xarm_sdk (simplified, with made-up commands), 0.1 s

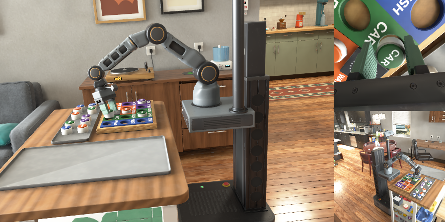R 546 92 872, -25 19 -95, 60 80 0, 45. Base. Camera 337 1562 1291, -4 -96 -29, -100 6 -7
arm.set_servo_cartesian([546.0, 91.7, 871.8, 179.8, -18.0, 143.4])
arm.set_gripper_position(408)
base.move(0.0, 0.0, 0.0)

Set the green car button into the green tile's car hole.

arm.set_servo_cartesian([545.5, 90.9, 855.8, 179.8, -17.5, 143.4])
arm.set_gripper_position(335)
base.move(0.1, 0.0, 0.0)
